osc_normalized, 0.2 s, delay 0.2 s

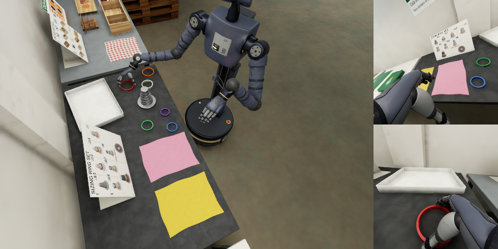R 558 -507 21, 40 42 -81, 80 -59 9, 96, tips 15 -12 123, 21 103 125, 4 105 125, -13 103 121, -28 100 104. L 509 200 243, 17 -17 -97, -98 0 -17, 96, tips 15 12 123, 21 -106 124, 4 -106 125, -13 -107 122, -28 -104 102. Base. Camera 1117 493 1159, -44 -31 -85, -64 77 5

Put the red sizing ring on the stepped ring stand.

[-0.002, -0.001, -0.003, 0.000, 0.000, 0.000, -0.79, -0.003, 0.063, 0.010, -0.006, -0.035, 0.009, 0.000, -0.023, 0.000, 0.000, 0.000, 0.000, 0.000, 0.000, 0.000, 0.000, 0.000, 0.000, 0.000, 0.000, 0.000, -1.00, 0.000, 0.000, 0.000, 0.000, 0.000, 0.000, 0.000, 0.000, 0.000, 0.000, 0.000, 0.000, 0.000, 0.000, 0.000, 0.000, 0.000, 0.000]
